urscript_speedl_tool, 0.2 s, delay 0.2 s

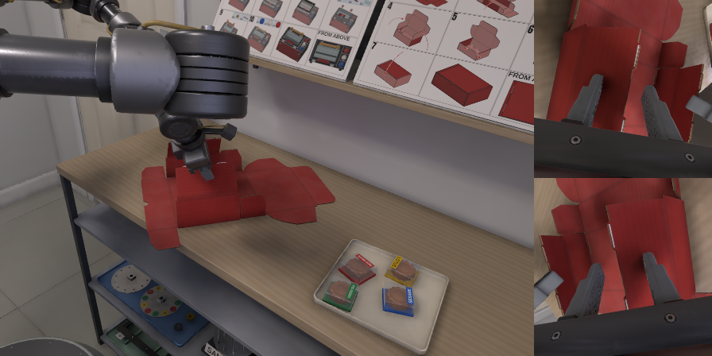R -108 480 825, 19 83 53, 28 47 -84, 45. L -156 482 959, 60 76 -23, 27 -47 -84, 45. Base. Camera 1417, 4 52 85, 100 -7 0

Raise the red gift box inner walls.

speedl(in_tool([0.023, 0.213, -0.060, -0.39, -0.01, -0.14]), a=5) # right
rq_move(151) # right
speedl(in_tool([0.031, -0.213, -0.057, 0.34, 0.00, 0.19]), a=5) # left
rq_move(151) # left
set_base([0.000, 0.000, 0.00])
